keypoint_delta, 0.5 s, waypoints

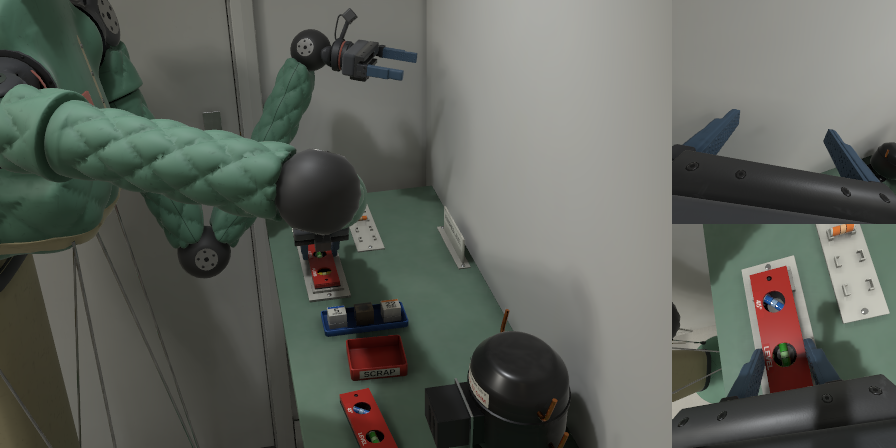R -82 956 1589, -7 87 49, 99 0 15, 51. L 113 612 1755, 94 11 -31, -31 -3 -95, 110. Camera 986, -2 49 87, 100 5 0

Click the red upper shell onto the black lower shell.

R499497501513502500491502496 L500499500500501500500501500
